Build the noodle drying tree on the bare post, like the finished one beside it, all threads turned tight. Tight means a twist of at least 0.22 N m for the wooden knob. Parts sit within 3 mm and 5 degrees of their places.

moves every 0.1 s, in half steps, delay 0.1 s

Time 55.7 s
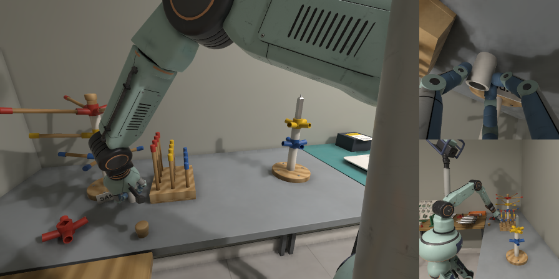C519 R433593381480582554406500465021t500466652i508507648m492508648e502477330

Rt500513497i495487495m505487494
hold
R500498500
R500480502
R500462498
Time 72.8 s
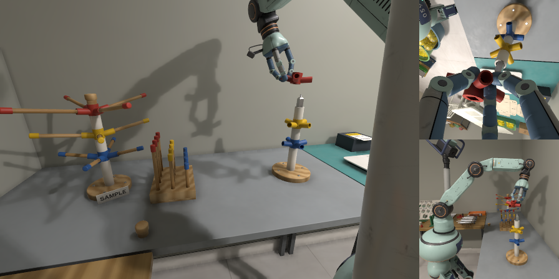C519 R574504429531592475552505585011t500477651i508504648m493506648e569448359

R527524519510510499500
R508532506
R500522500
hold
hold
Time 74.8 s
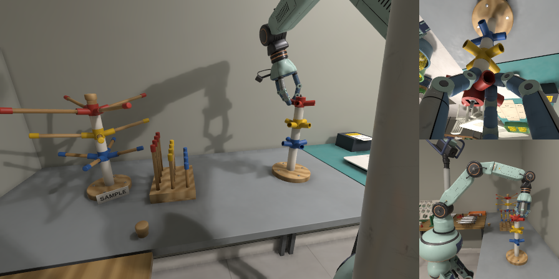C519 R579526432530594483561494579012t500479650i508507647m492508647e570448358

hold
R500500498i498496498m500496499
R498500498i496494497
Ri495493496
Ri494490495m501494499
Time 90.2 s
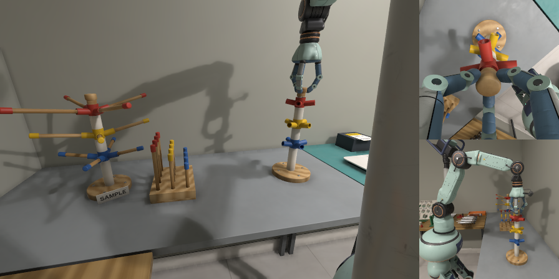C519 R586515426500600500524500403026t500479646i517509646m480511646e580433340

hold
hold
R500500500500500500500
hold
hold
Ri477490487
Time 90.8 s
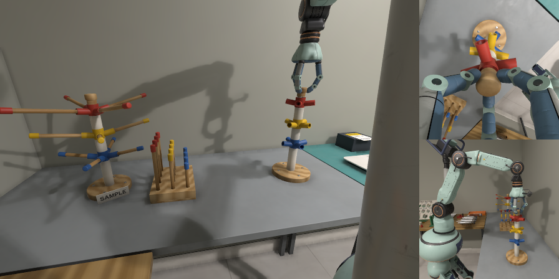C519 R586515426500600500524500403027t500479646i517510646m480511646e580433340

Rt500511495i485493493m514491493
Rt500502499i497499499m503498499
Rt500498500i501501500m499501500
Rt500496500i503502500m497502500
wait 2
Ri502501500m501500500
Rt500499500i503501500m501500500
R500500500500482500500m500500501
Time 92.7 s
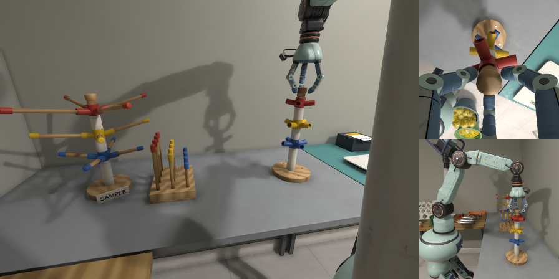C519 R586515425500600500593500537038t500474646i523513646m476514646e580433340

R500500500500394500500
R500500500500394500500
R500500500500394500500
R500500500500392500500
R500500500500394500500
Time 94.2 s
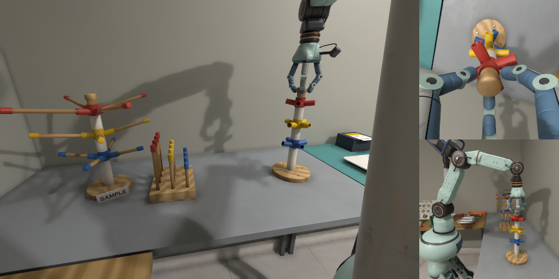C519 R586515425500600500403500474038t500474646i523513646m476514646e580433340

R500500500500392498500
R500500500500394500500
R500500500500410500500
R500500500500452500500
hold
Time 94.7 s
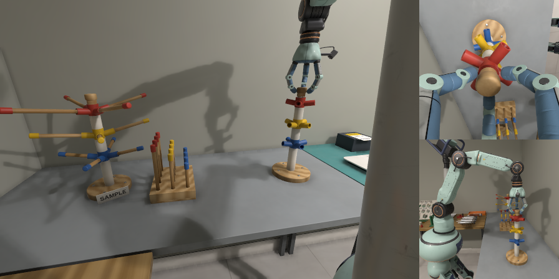C519 R586515425500600500461500408038t500474646i523513646m476514646e580433340

hold
Rt500503500i497499500m502499500
Rt500504500i496498500m503498500
Rt500504500
Rt500499500i496498500m503498500
Ri496498500m504498500
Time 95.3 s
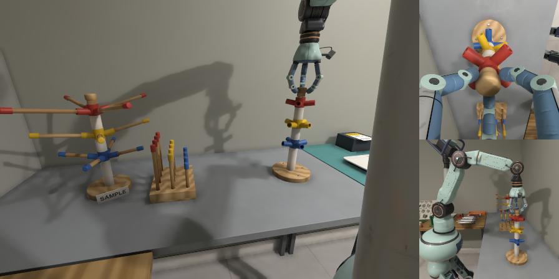C519 R586515425500600500462500407031t500476647i520511646m479512646e580433340

Ri496498500m499500500
Rt500506498i494497497m506497497
Rt500514495i485492492m515492492
R500502502500502500500t500516494i482490489m519489490
R500500500500536500500t500513495i484491491m517491492
R500500500500578500500m516490492
R500500500500602500500
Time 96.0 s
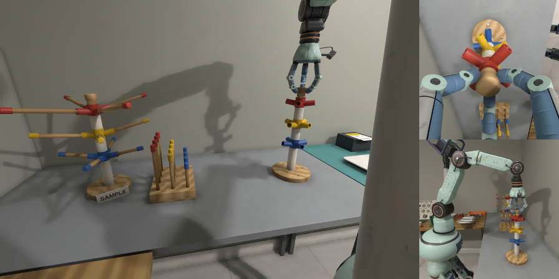C519 R586515425500600500446500416027t500478646i517510646m481512646e580433340

R500500500500608500500t500514494i482490490m518489491
R500500500500606500500t500515493i480489488m520487489
R502500500500608500500t500517492i477488486m522486487
R502500500500608500500
R502500500500608500500
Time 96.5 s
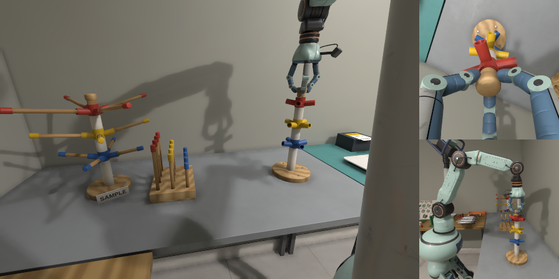C519 R586515425500600500401500511027t500479645i517510646m481512646e580433340

R502500500500608500500
R502500500500608500500
R504500500500606500500
R504500500500608500500
R504500500500606500500
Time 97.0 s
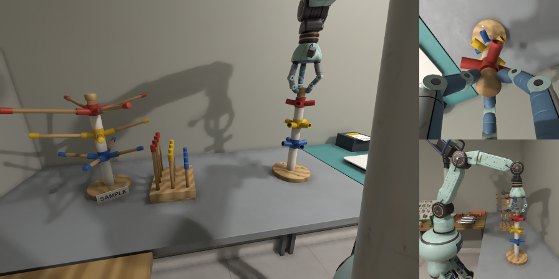C519 R585515425500600500448500585027t500479645i517510646m481512646e580433340

R504500500500606500500
R504500498500608500500
R504500498500608500500
R504500498500606500500
R504500496500606500500
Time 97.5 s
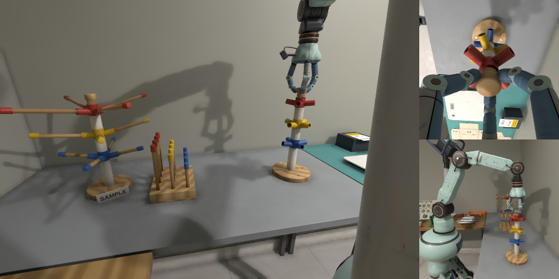C519 R585515426500600500553500585027t500479646i518510646m481512645e580433341

R504500496500608500500
R504500496500608500500i477490487
R502500496500608500500
R502500496500608500500i475490486
R502500496500608500500
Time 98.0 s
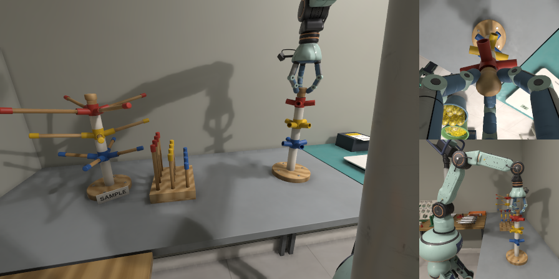C519 R586515426500600500600500510027t500479646i518510646m482512645e580433340

R502500496500608500500
R502500496500608500500
R500502496500606500500
R500502496498608500500
R500500498498604500500
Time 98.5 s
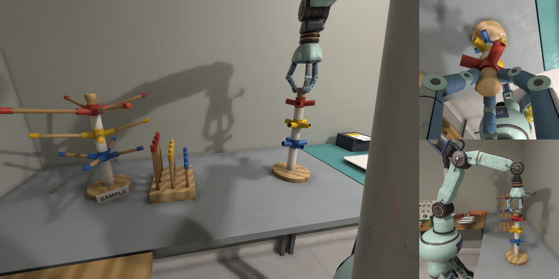C519 R586515426500600500553500415027t500478646i518510646m481512645e580433340

R500500498500570500500
R500500498500528500500
hold
hold
Rt500515493i480492489m519488490
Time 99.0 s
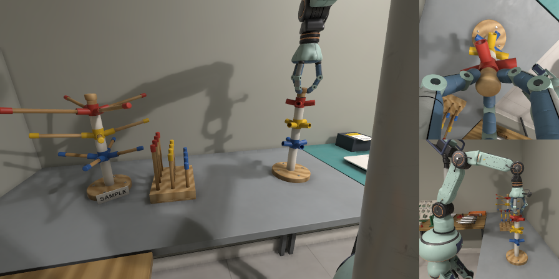C519 R586515425500600500523500403029t500477646i518510646m480512646e580433340

Rt500506497i491496496m508495496
Rt500499500i501500500m499500500
Rt500497500i502501500m498501500
Ri502502500m498501500
Rm499501500
R500502500500498500500
R500502500500464500500
R500500500500422500500
R500500500500398500500
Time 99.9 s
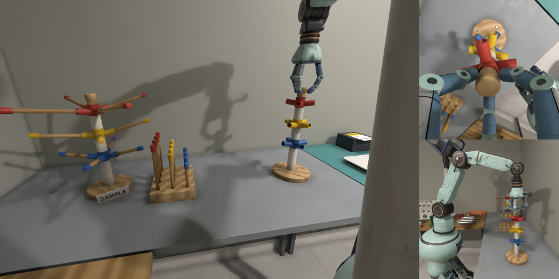C519 R586516425500600500550500413033t500475646i520512646m478513646e580433340

R500500500500392500500
R500500500500392500500
R500500500500394500500
R500500500500396500500
R500500500500394500500
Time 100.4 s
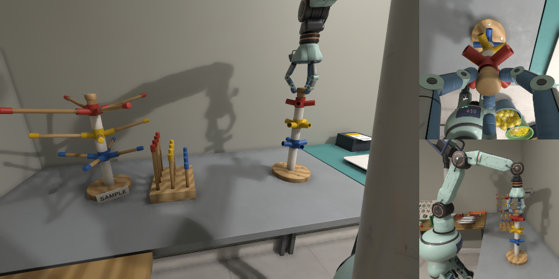C519 R586516425500600500599500487034t500475646i520512646m478513646e580433340

R500500500500394500500i500499500
R500500500500392500500
R500500498500392500500
R500500498500390500500
R500500500500392500500
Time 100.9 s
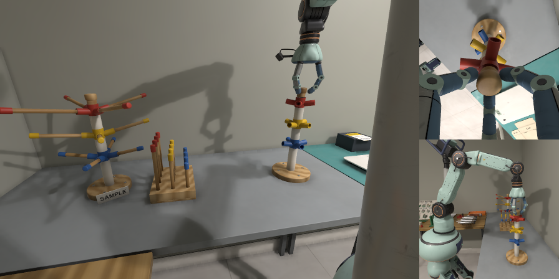C519 R586516425500600500555500583034t500475646i521513647m478513646e580433340

R500500500500394500500i498498499
R500500500500394500500
R500500500500394500500i498498499
R500500500500394498500
R500500500500392498500i498498499
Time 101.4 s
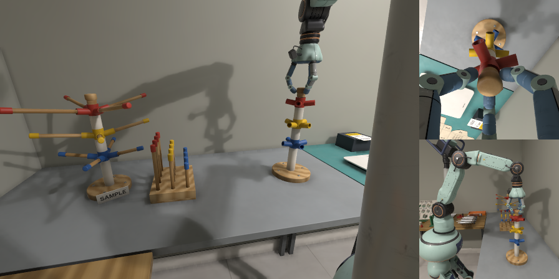C519 R586516425500600500469500595034t500475646i521512646m478513646e580433340

R500500500498394500500
R500500500498394500500i498498499
R502500500500394500500i498498499
R500500498500392500500
R500500500500392500500
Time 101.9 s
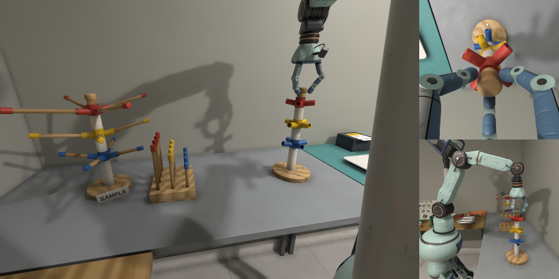C519 R586516425500600500401500514033t500475646i520512646m478513646e580433340

R500500500500394500500m501500500
R500500500500394500500
R500500500500394500500
R500500500500392500500
R500500500500396500500
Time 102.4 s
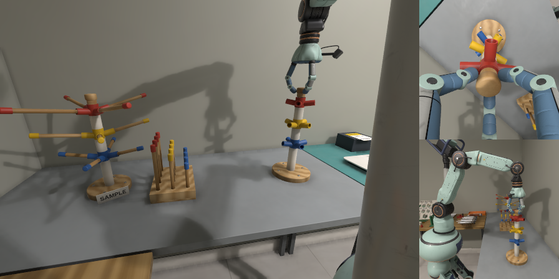C519 R586516425500600499435500424032t500475646i519511645m479513646e580433340

R500500500500428500500
R500500500502470500500
Ri500500501
hold
Rt500502501i502501501m501498501
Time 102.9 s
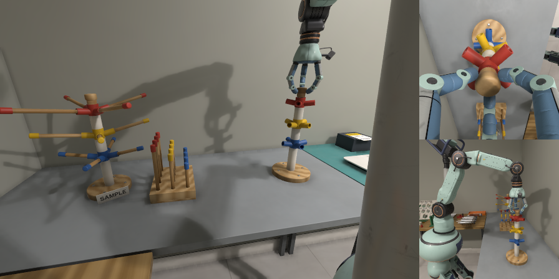C519 R586516425500600500463500407033t500475646i520511646m479513646e580433340

Rt500503501m503498501
Ri502501500
Rt500501499i498499499m502499499
Rt500508497i489494496m510494495
Rt500514493i482490491m517489490
R502500500500504500500t500516493i481490490m519488489
R500500500500536500500t500513495i485492493m516490492
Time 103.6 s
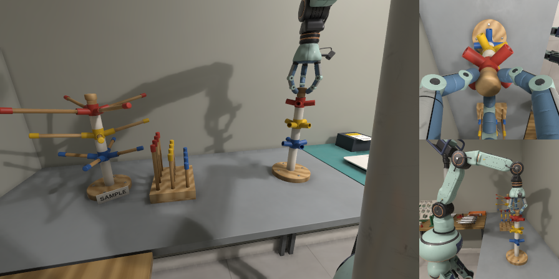C519 R586516425500600500462500408027t500478646i518510645m481511646e580433340

R500500500500578500500t500512495i486492493
R500500500500602500500
R502500500500608500500t500514494i483490491m518488490
R502500500500610500500t500516493i481489490m520487488
R502500500500606500500t500518492i479488488m523485486
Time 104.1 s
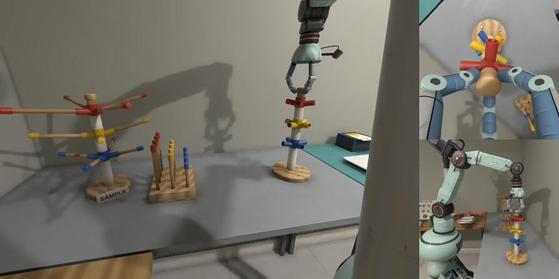C519 R586516425500600500408500462027t500478646i518510645m481512646e580433340

R502500500500608502500
R502500500500606502500t500517492
R502500500500608500500m522484486
R502500500500608500500
R502500500500608500500
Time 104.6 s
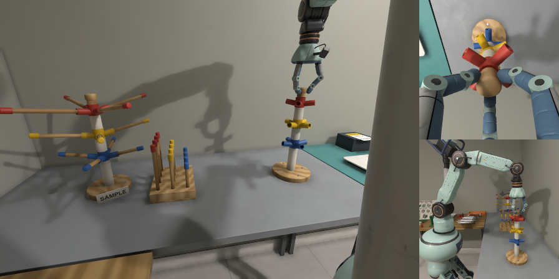C519 R586516425500600500425500566027t500479646i518510645m481512646e580433340

R502500500500606500500
R502500500500608500500
R504500498500608500500
R504500498500608500500
R504500498500608500500
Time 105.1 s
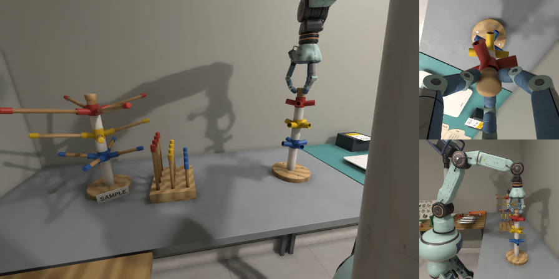C519 R586516426500600500506500600027t500479646i518510645m482512646e580433340

R502500498500608500500i477488487m521484486
R502500498500608500500
R502500498500608500500
R502500496500606500500
R502500496500608500500
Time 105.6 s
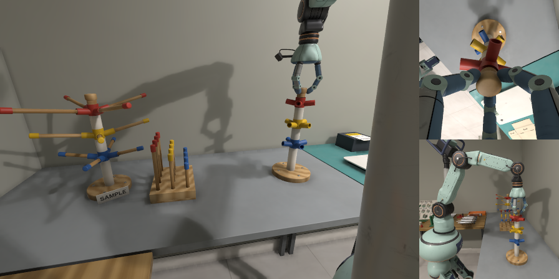C519 R586516426500600500588500548027t500479646i518510645m482512646e580433341

R502500496500608500500
R502500496500606500500i477489487m520483486
R502500496500606500500
R500500498500608500500
R500500498500608500500
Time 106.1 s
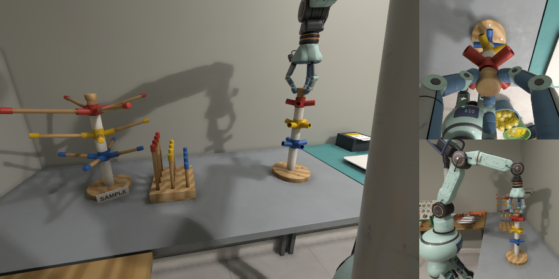C519 R586516426500600500587500451027t500478646i518510645m481511646e580433340

R500500498500608500500
R500500498500604500500
R500500498500570500500
R500500498500528500500
Rt500514494i483492492m516488491
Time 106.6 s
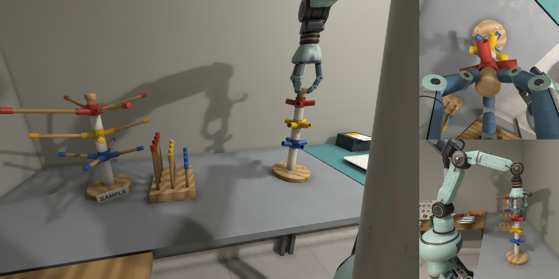C519 R586516425500600500524500403027t500478646i517510645m481510646e580433340

Rt500512495i486494493m514489492
Rt500511495i488495494m512490493
Rt500505498i495498498m506496498
Rt500499500i501500500m500501500
Rt500498500i502501500m498501500
Rt500498500i502501500m498501500
hold
R500500500500498500500
R500500500500464500500
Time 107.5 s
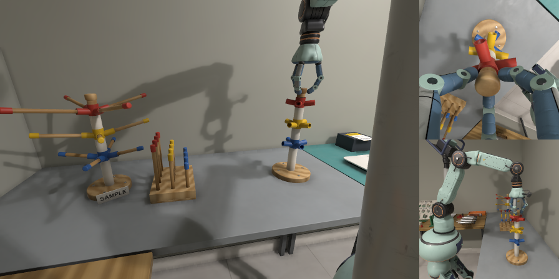C519 R586516425500600500528500404033t500474646i520511646m478512646e580433340

R500500500500422500500
R500500502500400500500
R500500502500394500500
R500500500500394500500
R500500498500392500500
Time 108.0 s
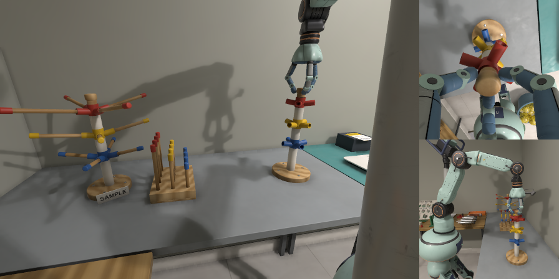C519 R586516425500600500590500457034t500474646i521511646m478512646e580433340

R500500500500394500500
R500500500500392500500
R500500500500392500500
R500500500500392500500
R500500500500392500500
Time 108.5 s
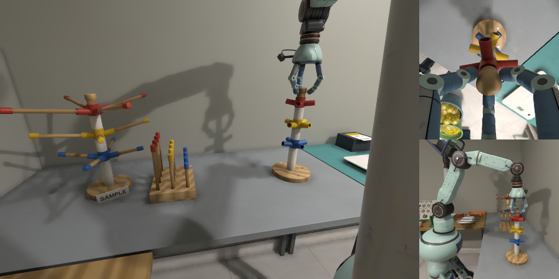C519 R586516425500600500584500554034t500474646i521512646m478512646e580433340

R498502500500394500500i499499499
R500500500500394500500
R500500498500392498500i498499499
R500500498500394498500
R500500500500394500500
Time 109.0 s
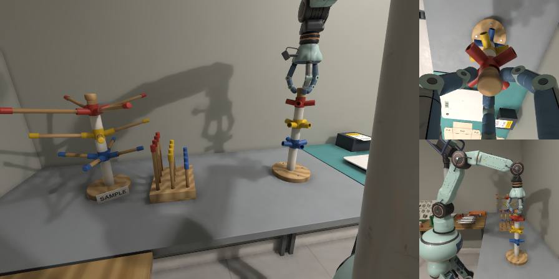C519 R586516425500600500500500600034t500474646i521513646m478512646e580433340

R500500500500392500500
R500500500500392500500
R500500500500394500500i498498500
R502500500500392500500
R502500500500394498500
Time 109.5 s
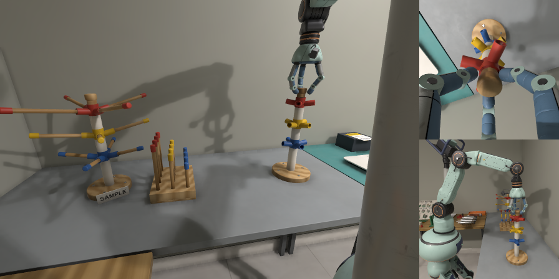C519 R586516425500600500415500552034t500474646i520512646m478512646e580433340

R500500500500394498500i499498499
R500500500500392500500
R500500500500392500500
R500500500500394500500
R500500500500394500500m500500499
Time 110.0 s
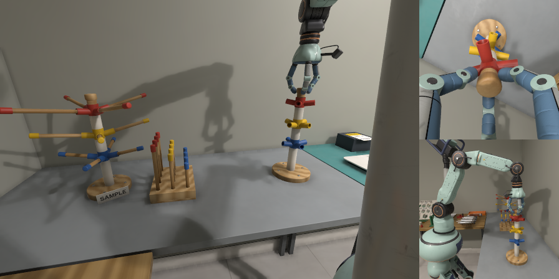C519 R586516425500600500410500455033t500474646i520511645m478512646e580433340

R500500500500394498500
R500500500500396498500
R500500500500428500500
R500500500500472500500i500501500
R500500500500494500500
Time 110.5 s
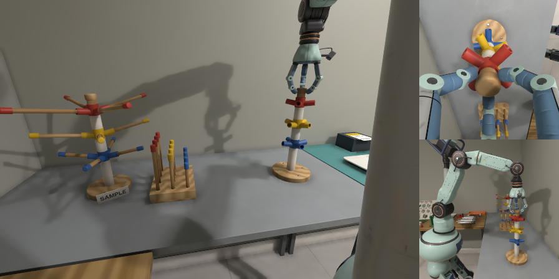C519 R586516425500600500462500407033t500474646i520511645m478512646e580433340

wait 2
Rt500503500i500500501m501500501
Rt500504500i499499501m503500501
Rt500504500i498499501m503499501
Rt500499500i497499501m504498500
Rt500501500i501500500m501500500
Rt500507497i493496496m508495496
Rt500515494i484491491m517491491
Rt500515494m517490491
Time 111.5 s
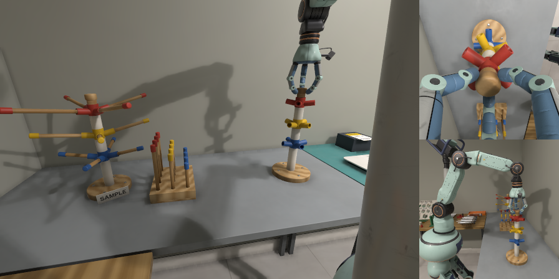C519 R586516425500600500462500407028t500478646i518510645m480511646e580433340

R500500500500504500500
R500500500500536500500t500514494i484491492m517490491
R500500500500578500500
R500500500500602500500t500514494m518489491
R500500500500606500500t500516493i481489490m520487489
